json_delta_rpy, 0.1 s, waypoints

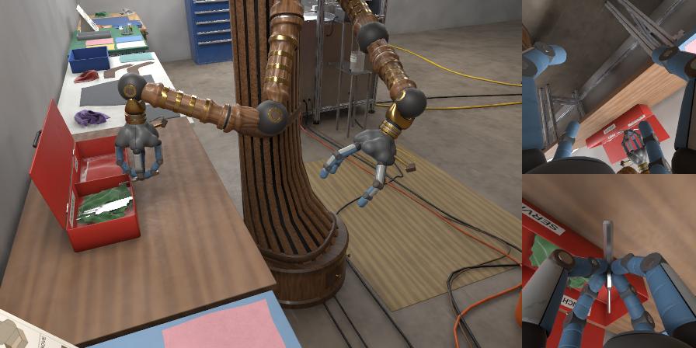R -204 -748 984, -7 -8 -99, 62 -78 2, 13, tips 0 -17 174, 16 2 175, 3 15 174, -16 -4 175. L 406 -547 990, -44 -39 -81, 70 -72 -2, 160, tips 0 89 179, 90 0 179, 0 -90 179, -90 0 179. Base. Camera 643 -1505 1599, -41 76 -51, 89 46 -3

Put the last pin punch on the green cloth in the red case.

{"right": {"position": {"x": -57.8, "y": -18.8, "z": 0.0}, "rotation": {"roll": 0.4, "pitch": -0.8, "yaw": -4.1}, "grip": 0.00, "thumb": {"thumb_x": 0.0, "thumb_y": 3.4, "thumb_z": -1.9}, "index": {"index_x": -8.3, "index_y": -1.9, "index_z": -4.9}, "middle": {"middle_x": -2.7, "middle_y": -7.7, "middle_z": -4.5}, "ring": {"ring_x": 8.4, "ring_y": 3.4, "ring_z": -4.7}}, "left": {"position": {"x": 0.3, "y": 0.3, "z": 0.2}, "rotation": {"roll": 0.5, "pitch": 0.0, "yaw": -0.2}, "grip": 0.81, "thumb": {"thumb_x": 0.0, "thumb_y": 0.7, "thumb_z": 0.5}, "index": {"index_x": 0.6, "index_y": 0.0, "index_z": -0.6}, "middle": {"middle_x": 0.0, "middle_y": 0.5, "middle_z": -0.3}, "ring": {"ring_x": -0.1, "ring_y": 0.0, "ring_z": -0.6}}, "base": {"forward": -0.3, "left": 0.5, "turn_left": 0.0}}
